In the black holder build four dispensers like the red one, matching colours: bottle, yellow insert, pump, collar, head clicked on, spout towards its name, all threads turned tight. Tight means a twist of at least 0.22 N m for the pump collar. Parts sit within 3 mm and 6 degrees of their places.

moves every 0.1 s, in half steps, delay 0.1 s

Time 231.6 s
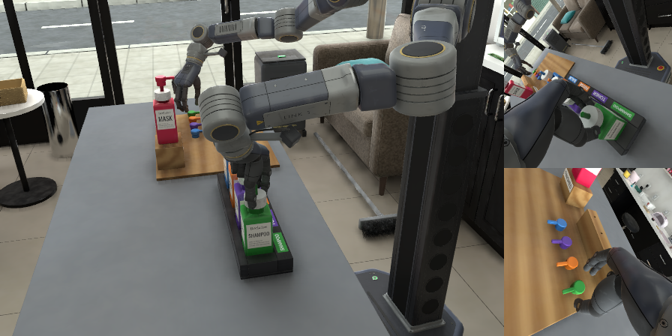C528 R440640639500600500448500415053t515513624i524581625m506581625r490540566l478539559e524578647 L496616446499600501465500406034t516479624i524431626m506429625r490457556l478458551e558553422

Le492492504
hold
hold
hold
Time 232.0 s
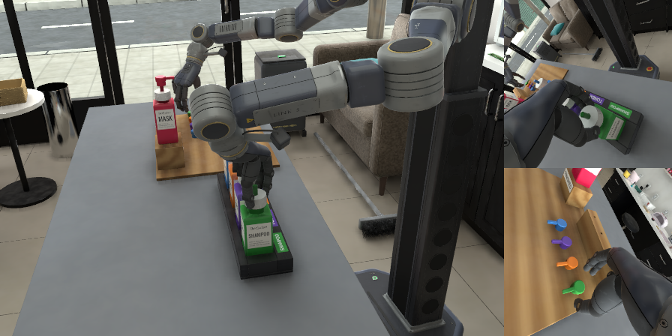C528 R440640639500600500448500415053t515513624i524581625m506581625r490540566l478539559e524578647 L496616446500600500459500409034t515479624i524431626m506429625r490457556l478458551e556552423

L502500500500494500500t499488498i499506499m500506499
L502498500500486500500t500498500i500501500m500501500
L502498498500470500500t500501500i500499500m500499500
L502500498500452500500t501502500i500497500m500498500
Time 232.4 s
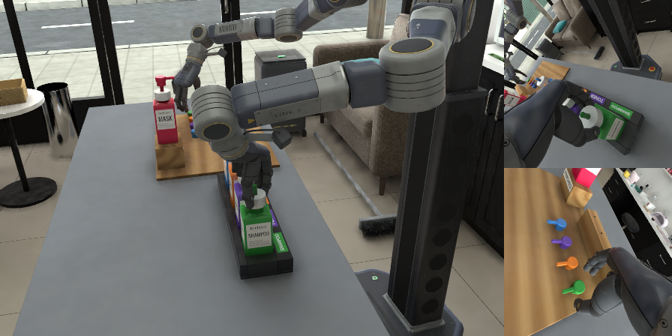C528 R440640639500600500448500415053t515513624i524581625m506581625r490540566l478539559e524578647 L496616446500600501463501407035t514480624i524430626m506428626r490457556l478458551e557552422

L502500498500424500500t501503500i500496500m500497500e571506475
L504500500498402500500t501505500i500492500m500495500r500501501l500501501
L504498500500392502500r500501502l500500503e605496475
L504498500500392502500t500502500r500502506l501501503
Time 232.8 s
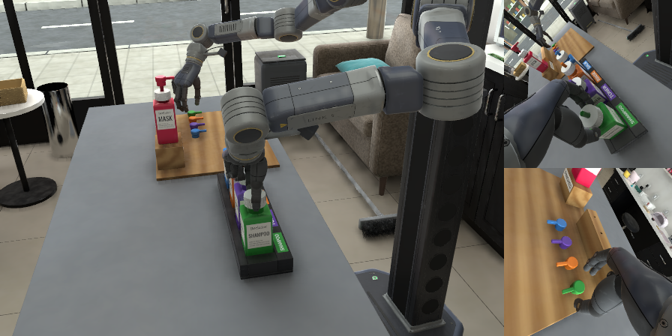C528 R440640639500600500448500415053t515513624i524581625m506581625r490540566l478539559e524578647 L496616446501600500516499401043t515483624i524425626m506424626r490457556l478459551e572554417

L504498500500400500500i500500499r500501504l501502506
L500498502500410502500r500501507e550448494
L500498500500422502500l500500503e524422497
L502498500502438502500r500501503l501500502
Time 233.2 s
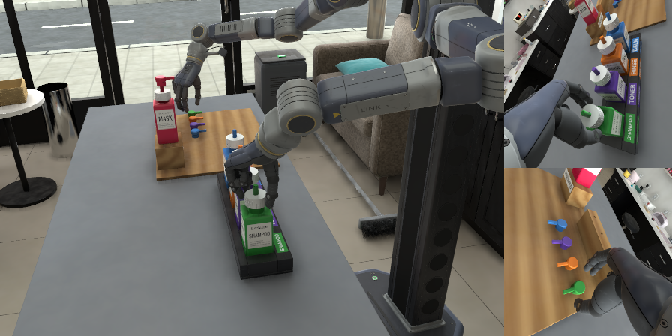C528 R440640639500600500448500415053t515513624i524581625m506581625r490540566l478539559e524578647 L496616446501600499579499439048t515485624i524422625m506422626r490459562l478461557e589547415

L502500500502450500500r500500502e486424505
L502498500500454500500r500500501e476420509
L502498500500454500500e476450509
L502500502502454500500e486484503
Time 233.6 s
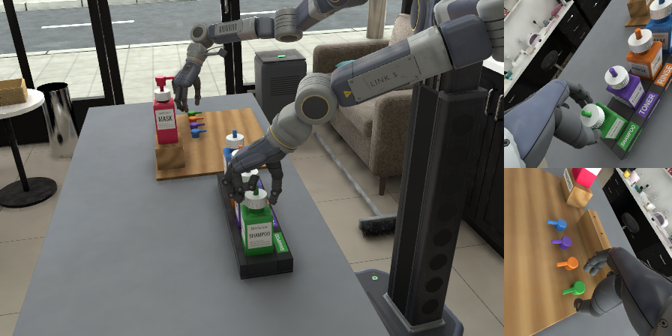C528 R440640639500600500448500415053t515513624i524581625m506581625r490540566l478539559e524578646 L496616446500600500597499475048t515485624i524422625m506422626r490460566l479461559e587530416

L502500502502452500500
L502498500500450500500
L500498498498448500500
L500498498498440500500
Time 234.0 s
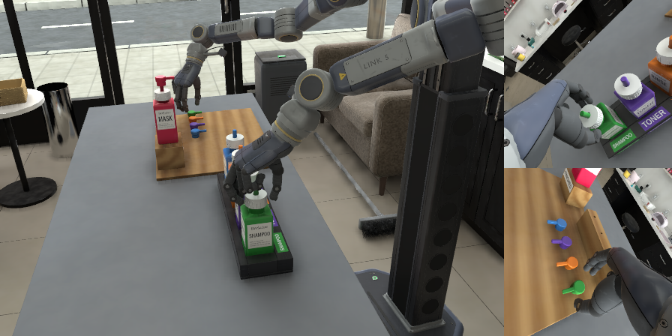C528 R440640639500600500448500415053t515513624i524581625m506581625r490540566l478539559e524578646 L497616446501600501599499511048t515485624i524422625m506422626r490460566l479461559e586531416

L500500498500420502500e454550500
L500500498500400502500
L500498500500390500500e397546519
L502500500500388498500
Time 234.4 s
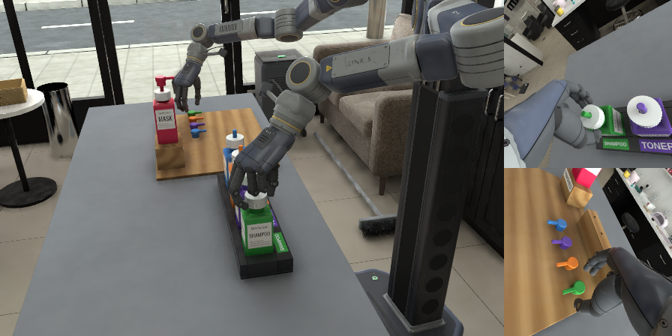C528 R440640639500600500448500415053t515513624i524581625m506581625r490540566l478539559e524578646 L496616446500600501577500564048t515485624i524422625m506422626r490460566l479461559e577543416

L502500500498390498500e394542539
L504500502498404498500
L504500502500444498500
hold
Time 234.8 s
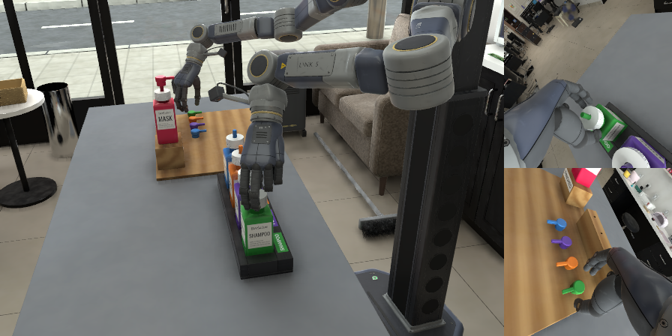C528 R440641639500600500448500415053t515513624i524581625m506581625r490540566l478539559e524578646 L496616446499600500509500600048t515485624i524422625m506422626r490460566l479461559e557552422

hold
hold
L502500500500504500500t500495500i500505501m500506500
L500500500500508500500
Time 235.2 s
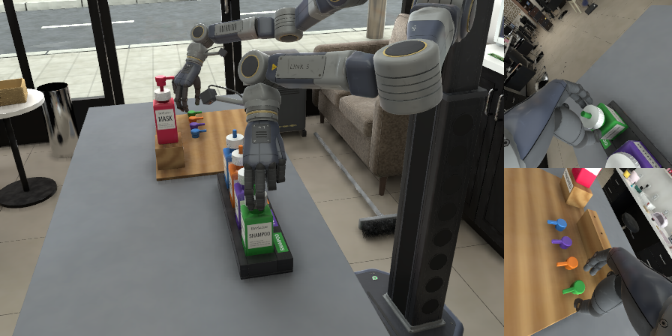C528 R440640639500600500448500415053t515513624i524581625m506581625r490540566l478539559e524578647 L496616446500600500501500600048t515485624i524422625m506422626r490460566l479461559e555553423

L502500498500510500500t500495500i500505500m500506500
L504500498500516500500t500496500i500506500m500506500
L504500498500532500500t500501500i500506500m500501500e523486487
L502500498500550500500t500499500i500501500m500501499
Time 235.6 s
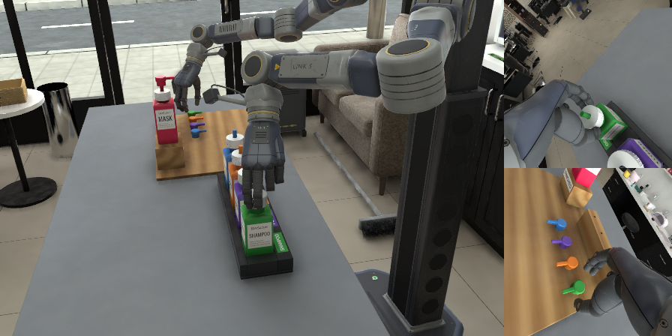C528 R440641639500600500448500415053t515513624i524581625m506581625r490540566l478539559e524578647 L496616446500600500509500600038t516481625i524428626m506428626r490460566l479461559e557552423

L502502500502572502500t499490498i499503499m500504498r500500499l500500499e559470475
L502500500502590502500t500483497i499505499m500507498r500500497l500500497
L504500498500598500500t500487498i499504499l501500497e591458472
L504500498500600500500t500486497i499506498m500507498r500500497
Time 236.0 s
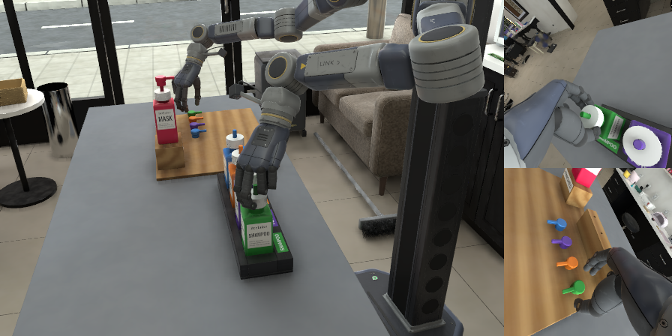C528 R440640639500600500448500415053t515513624i524581625m506581625r490540566l478539559e524578647 L496616446500600501557499582035t516480624i524430626m506429625r490460565l479461558e569546417

L504500500502598500500t500485497i499507498m500509497r500500497l501499498e576454492
L504502500502594502500t500482496i499509498m500510497l500500498e552440500
L502500500502576502500t499481495r500500497l500500498
L502500498502556502500l500500498e493434512
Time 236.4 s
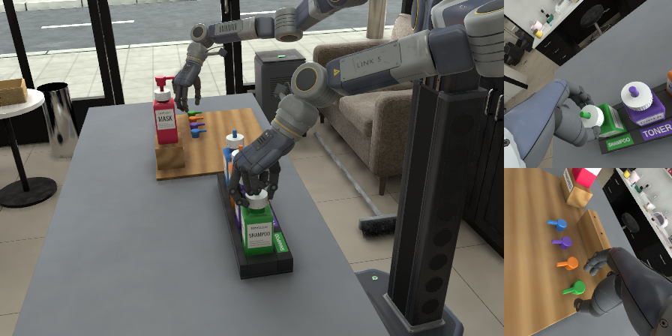C528 R440640639500600500448500415053t515513624i524581625m506581625r490540566l478539559e524578646 L496617446501600500597499523034t516479624i524430625m506429625r490460561l479460555e585535415

L502500498502544502500r500499497l500499498e494460508
L502498496500542500500e508506498
L502500496500544500500e520548491
L502500498500548500500t500482496r500499498l500499499
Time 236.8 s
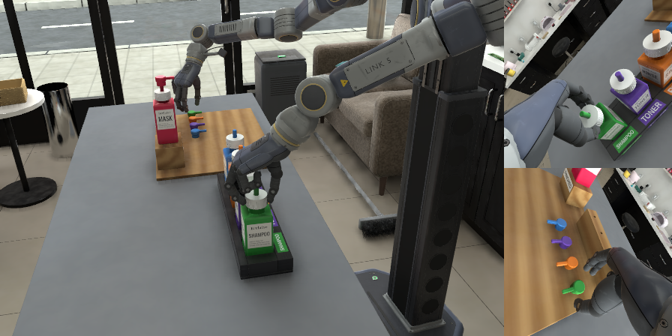C528 R440641639500600500448500415053t515513624i524581625m506581625r490540566l478539559e524578646 L496617446500600500599500486034t516478624i524430625m506429625r490459558l478460552e586528416

L502500500500552500500
L502500502500556502500
L502500500500566500500r500498499l500499499
L502500500500582500500e460560504
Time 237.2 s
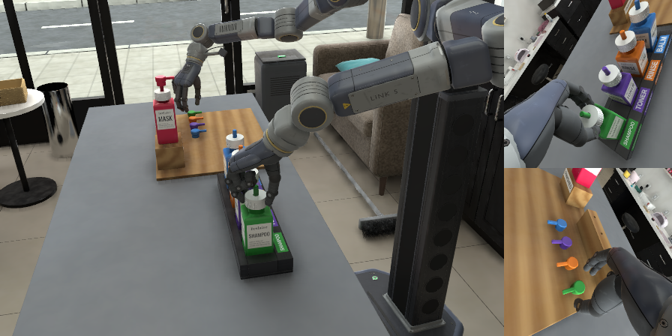C528 R440640639500600500448500415053t515513624i524581625m506581625r490540566l478539559e524578646 L496617446500600500587500450034t516479624i524430625m506429625r490458556l478459551e590543415

L502500500500596500500
L502500500500602500500e411522512
L502500500500602500500
L502500500498602502500e395498525
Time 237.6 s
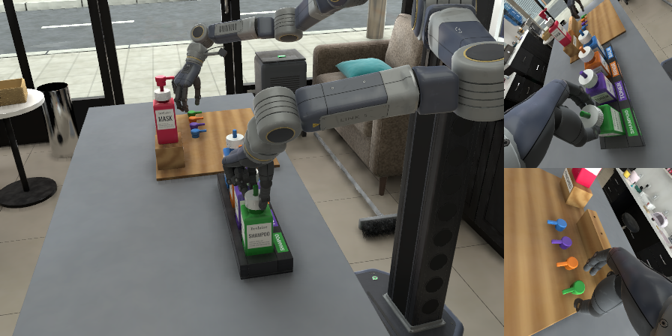C528 R440640639500600500448500415053t515513624i524581625m506581625r490540566l478539559e524578646 L496617446500600501537501407034t516479624i524430625m506429625r490457556l478458551e578553416

L504500500498602502500
R502500500500502500500 L504500498498602500500e396484539
L502500498498584500500
R502498500500500500500 L502498498498544500500
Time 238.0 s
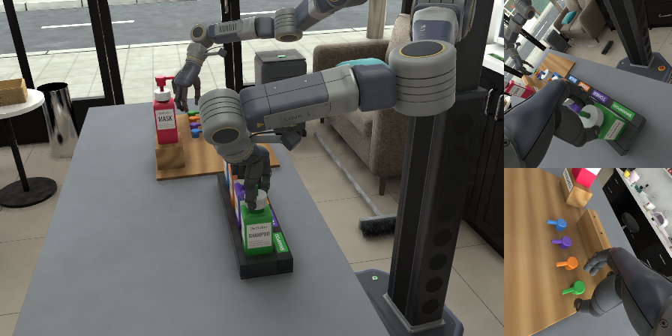C528 R440640639500600500447500415053t515513624i524581625m506581625r490540566l478539559e524578646 L496617446500600501463501407034t516479624i524430625m506429625r490457556l478458551e557552422

hold
hold
hold
hold
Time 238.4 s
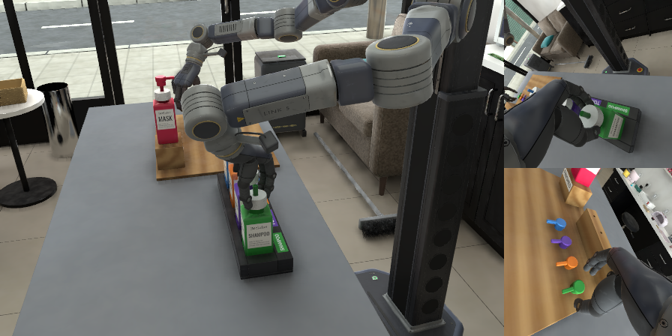C528 R440640639500600500447500415053t515513624i524581625m506581625r490540566l478539559e524578647 L496617446500600501446501416034t516479624i524430625m506429625r490457556l478458551e553551425

hold
Le496514504
Le500528504
R504498498 Le500538506
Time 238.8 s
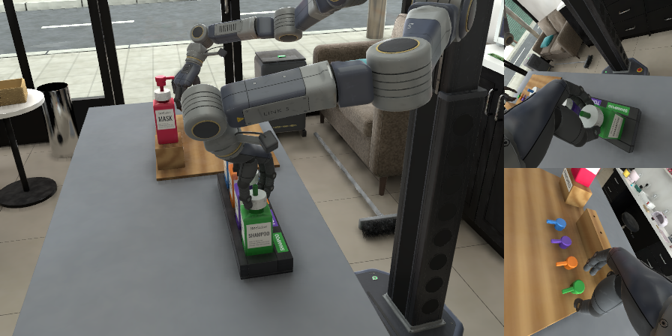C528 R440640639500600500447500415053t515513624i524581625m506581625r490540566l478539559e524578646 L496617446500600501446501416034t516479624i524430625m506429625r490457556l478458551e553552425

Le498540508
Lt499488498i499506499m500507498
L502498500498494500500t500497500i500501500m500502500
L502496500498484500500t500501500i500499500m500499500
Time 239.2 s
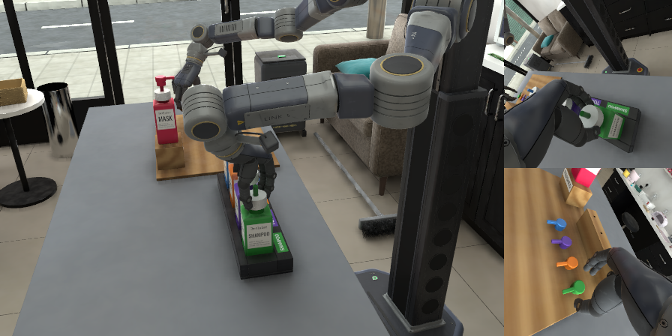C528 R440640639500600500447500415053t515513624i524581625m506581625r490540566l478539559e525578647 L496617446500600501446500416035t515479624i524430625m506429625r490457556l478458551e553559426

L502498500500466500500t500502500i500497500m500497500
L502498500500448500500t500503500i500496500m500496500
L504498498500424500500t500504500i500494500m500494500r500501501l500500501e567520477
L504500498500406502500r500502504l500502504
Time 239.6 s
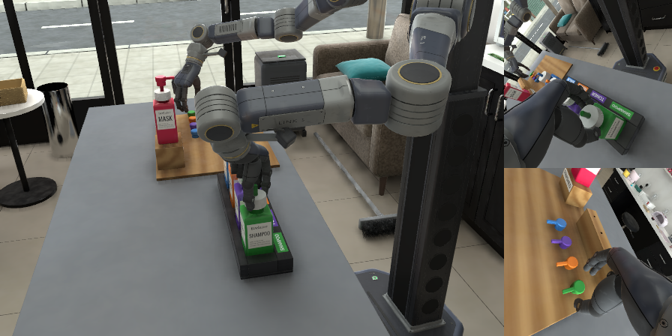C528 R440641639500600500447500415053t515513624i524581625m506581625r490540566l478539559e525578647 L496616446501600500475500403042t515482624i524426626m506425626r490457556l478458551e559561423

L504500500500398502500l500501503
L502498500502398500500r500502506l501501504
L502498500502398500500r500500504l500500503
L502500500500400500500i499500500r500500504l501502504e582514500
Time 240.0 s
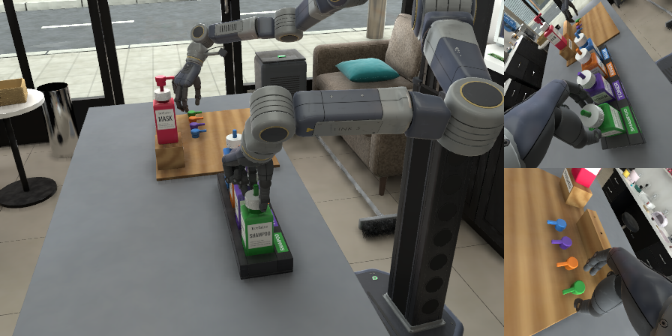C528 R440640639500600500447500415053t515513624i524581625m506581625r490540566l478539559e525578647 L496617446500600500548500413048t515485624i524422625m506421626r490460562l478460555e580568420

L502498502500408500500
L502498502500416502500r500500502l501501503e548488498
L502498502500420502500r500500502e532480496
L502500500502420500500
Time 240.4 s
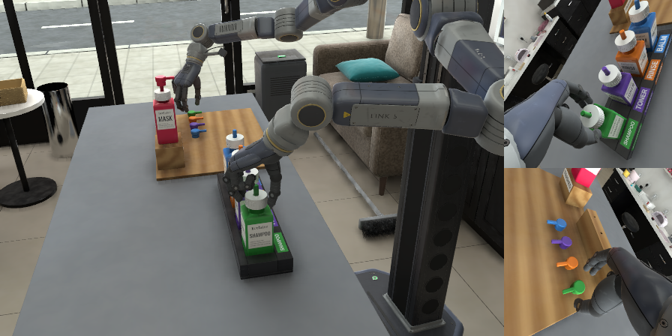C528 R440640639500600500447500415053t515513624i524581625m506581625r490540566l478539559e524578647 L496617446500600499593500462048t515485624i523422625m506421626r490459565l479461559e595569419

L502500500502420500500r500501501
L502500500500416500500
L502500500500412500500
L500498498500406500500e437540515
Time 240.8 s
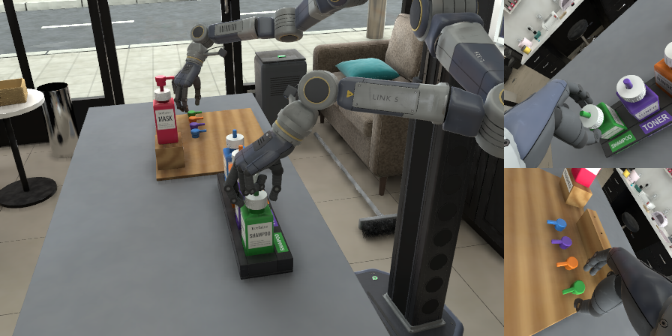C528 R440640639500600500447500415053t515513624i524581625m506581625r490540566l478539559e524578646 L497617446500600500597500522048t515485624i523422625m506421626r490460566l479461560e596571420

L500498498500400498500
L500500498498398498500e397532525
L502502498498396498500
L502500498498406498500e402524537
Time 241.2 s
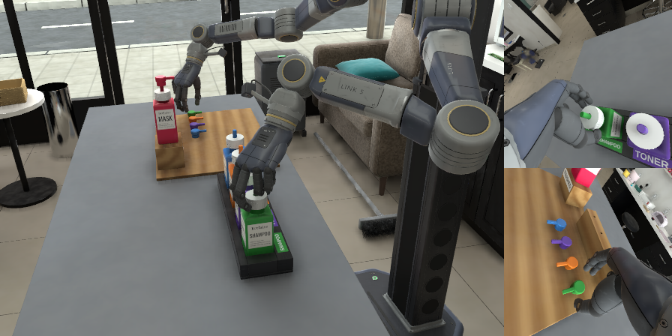C528 R440640639500600500447500415053t515513624i524581625m506581625r490540566l478539559e524578647 L496616446499600501557500582048t515485624i523422625m506421626r490460566l479461560e580579424

L504500500500418498500e416510532
L504500500500430498500e426460505
L504500500500456498500e450446490
hold
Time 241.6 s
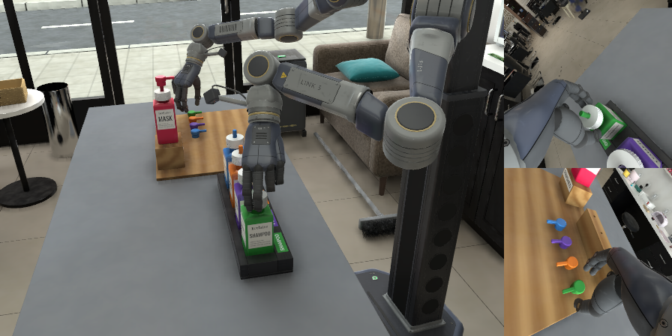C528 R440641639500600500447500415053t515513624i524581625m506581625r490540566l478539559e525578647 L496616446500600500504500600048t515485624i523422625m506421626r490460566l479461560e562579429

L504500498500498500500
hold
Lt500496500i500504500m500505500
L502500500500504500500t500495500i500505500
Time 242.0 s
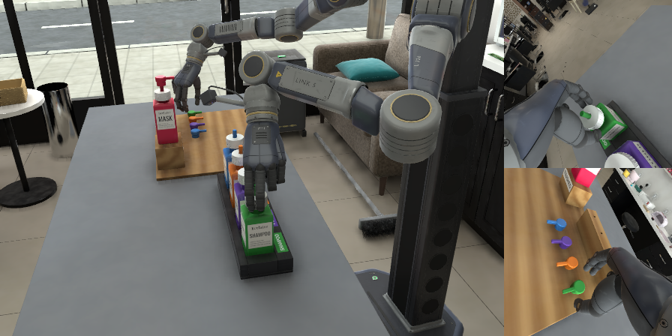C528 R440640639500600500447500415053t515513624i524581625m506581625r490540566l478539559e525578647 L496616446500600500501500600048t515485624i523422625m506421626r490460566l479461560e560575429

L502500500500508500500t500495500i500505500m500505500e500484492
L502500498500512500500t500495500i500505500m500506500e505476486
L502500498500516500500t500496500i500505500m500506500e509476484
L502500498500530500500t500501500i500505500m500500499
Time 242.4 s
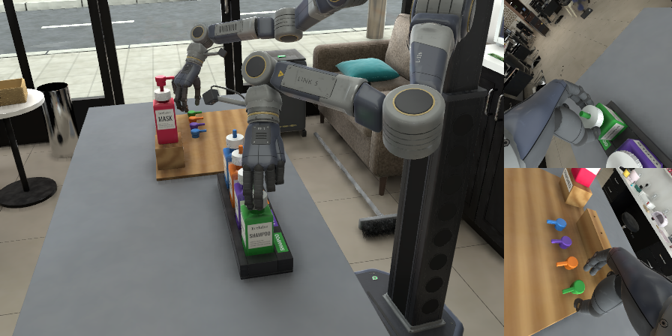C528 R440640639500600500447500415053t515513624i524581625m506581625r490540566l478539559e524578647 L496617446500600500507500600037t515480625i523428626m506428626r490460566l479461560e560573427

L504500498500548500500t500495499i500502500m500503499
L504500500502572500500t500486497i500504499m500506498r500500498l500500498e566474467
L504502500502592500500t500479495i499508498m500509497r500500497e590478468
L504502498500600500500t500479495i499509497m500510497l501500497
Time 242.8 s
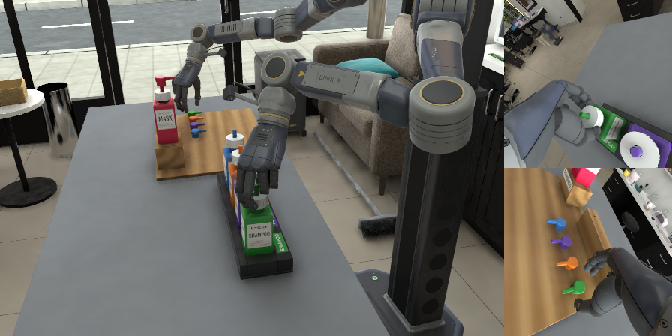C528 R440641639500600500447500415053t515513624i524581625m506581625r490540566l478539559e524578647 L496617446500600500549499587035t516479624i524430626m506429625r490460565l479461559e569568422

L504500498500600502500t500479495i499510497m500511497r500500497e599468479
L502500498502598502500r500500497l501499497
L502502500502594500500r500500497
L502502498502584500500i499509498r500500497l500500498e537444490
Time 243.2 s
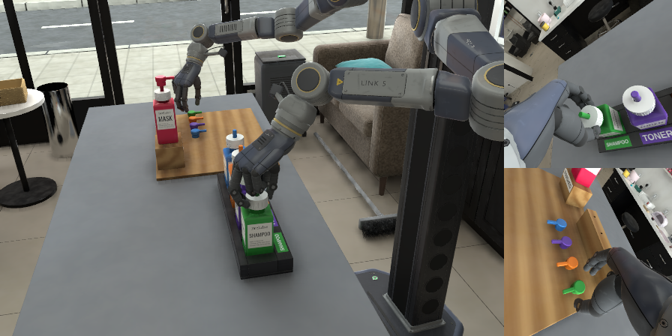C528 R440640639500600500447500415053t515513624i524581625m506581625r490540566l478539559e524578647 L496617446501600500595499532034t516479624i524431625m506430625r491460561l479460555e589561417

L502500496502574502500r500500497l500500498
L502500496500568502500
L502502496500566500500t499479495r499499498l500499498
L502500498502566500500
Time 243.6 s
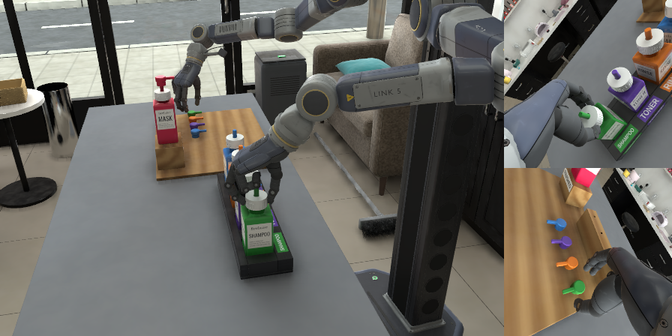C528 R440640639500600500447500415053t515513624i524581625m506581625r490540566l478539559e524578646 L496617446500600499597499477034t516479624i524430625m506429625r491460558l479460553e595551415

L502500498502570500500e478528503
L500502498500580500500r500499499l500499499
L500502500500592500500e438526505
L502502500500600500500
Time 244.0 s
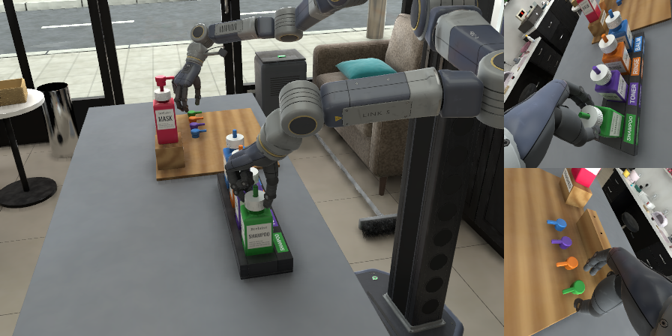C528 R440640639500600500447500415053t515513624i524581625m506581625r490540566l478539559e524578646 L496617446500600500570500429034t516479624i524430625m506429625r490459557l479459552e590556416

L502502498500604500500r500498499e401508513
L502502500500604500500
L502500500500602500500e395484525
L502500500500602500500
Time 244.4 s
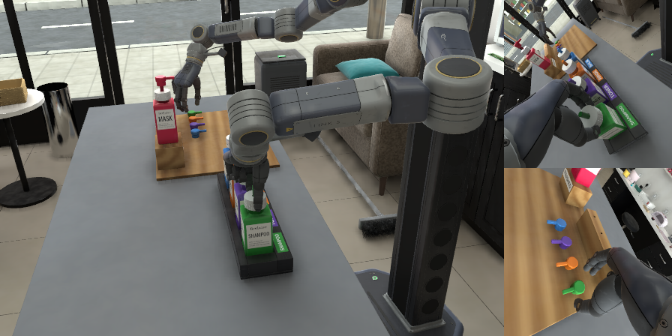C528 R440640639500600500447500415053t515513624i524581625m506581625r490540566l478539559e524578646 L496617446499600501501501400034t516479624i524430625m506429625r490457556l478459551e571559418

L500500498498600500500e400482539
L502500500498568498500
L502500498498528498500
L504500498
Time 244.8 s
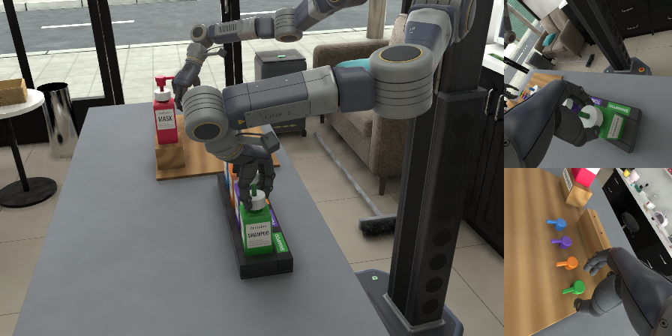C528 R440641639500600500447500415053t515513624i524581625m506581625r490540566l478539559e525578647 L496617446500600501446501416034t516479624i524430625m506429625r490457556l478459551e553555425

hold
hold
hold
L502498500500494500500t500482496i499508498m500510497
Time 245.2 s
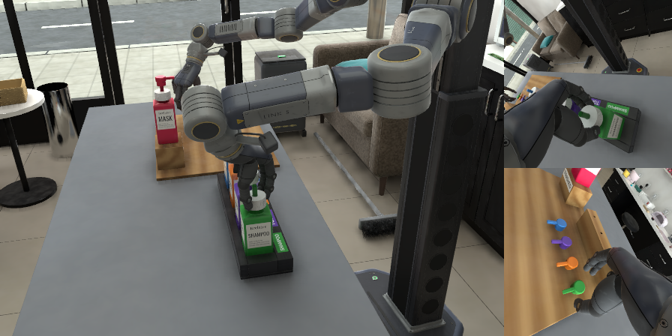C528 R440640639500600500447500415053t515513624i524581625m506581625r490540566l478539559e525578647 L496617446500600501445501416034t515478624i524430625m506429625r490457556l478459551e553555425

L502498500500486500500t500493499i500503500m500504499
L502498498500470500500t500501500i500499500m500499500e523498489
L504498498500452500500t500502500i500498500m500498500
L504498498500428500500t501502500i500497500m500497500
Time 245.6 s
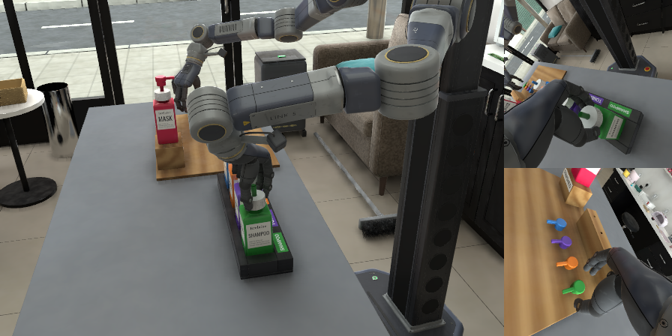C528 R440641639500600500447500415053t515513624i524581625m506581625r490540566l478539559e525578647 L496617446500600500460500408037t515480624i524429625m506428626r490457556l478459551e555555424

L502500500500408502500t501503500i500496500m500497500e585520472
L502500500500400502500t501505500i500494500m500495500r500500503l500500502
L504498500500398500500t500503500r500501504l500501503e597508481
L504498500500398500500r500504505l501502506
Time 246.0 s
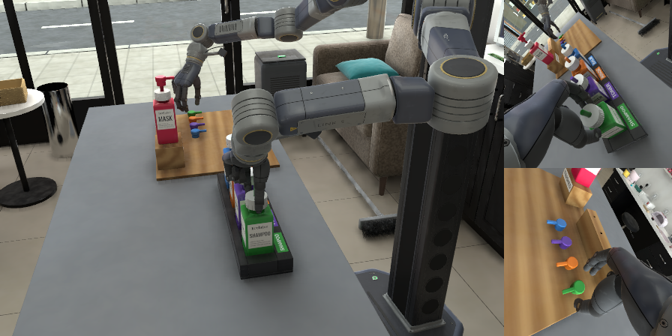C528 R440640639500600500447500415053t515513624i524581625m506581625r490540566l478539559e524578647 L496617446500600500527500404046t516484624i524424625m506423626r490457558l478459552e573559418

L502500500500400500500r500502505e583484490
L502500500502412502500r500500504l500500503e558466493
L502498500500422502500r500499503l500500502e536440492
L502498500500430500500r500500502l500500502
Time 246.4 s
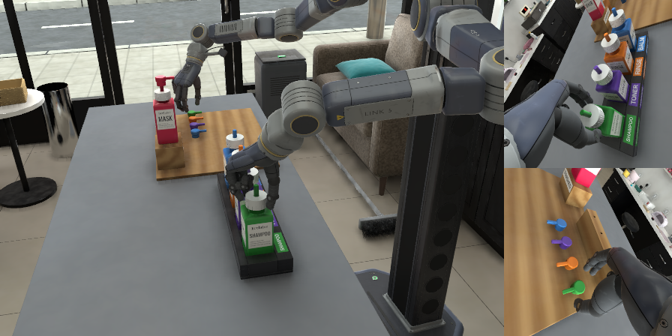C528 R440640639500600500447500415053t515513624i524581625m506581625r490540566l478539559e524578647 L496617446500600500583500444048t515485624i524422625m506421626r490459564l479460558e590555416

L502498500502438500500r500500502e498436496
L500498500502442500500e484434499
L502500502500446500500
L502500504500444500500
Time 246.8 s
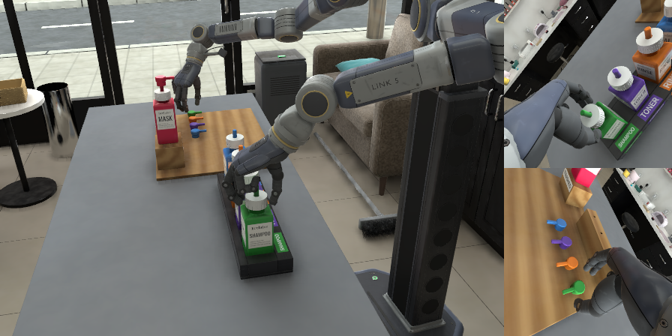C528 R440641639500600500447500415053t515513624i524581625m506581625r490540566l478539559e524578647 L496617446501600500599499486048t515485624i524422625m506421626r490459566l479460559e591540415

L502498500500434500500
L500498498500424502500
L500498498500416502500
L500498498500406500500e425552511
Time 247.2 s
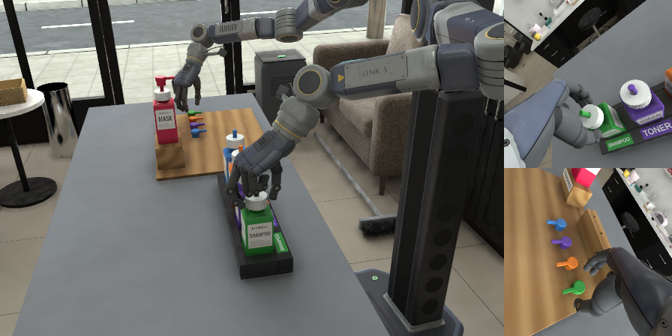C528 R440640639500600500447500415053t515513624i524581625m506581625r490540566l478539559e525578647 L497617446500600500593500536048t515485624i524422625m506421626r490459566l479460559e588545415

L500500498500398500500
L500500498498396500500e395542527
L502500500498396498500
L502500500500398498500e402524539
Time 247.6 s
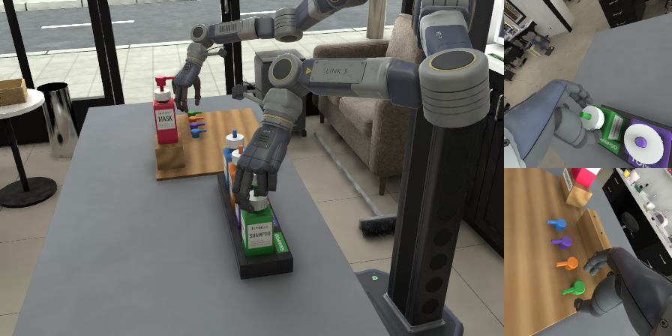C528 R440641639500600500447500415053t515513624i524581625m506581625r490540566l478539559e524578646 L496617446499600500543500590048t515485624i524422625m506421626r490459566l479460559e571556418

L504502502500424498500e426498531
L504498500500464498500
L504498498500492498500
L504500498
